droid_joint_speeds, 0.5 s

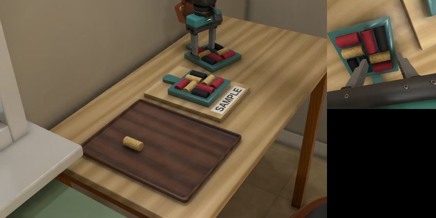R joints 36 9 100 0 70 0, 607 -399 49, 0 0 -100, 59 81 0, 62. Camera 350 905 729, 24 -79 -57, -96 -27 -4

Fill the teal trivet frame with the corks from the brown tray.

[-0.32, -0.16, 0.06, -0.01, 0.10, 0.83, 0.44]
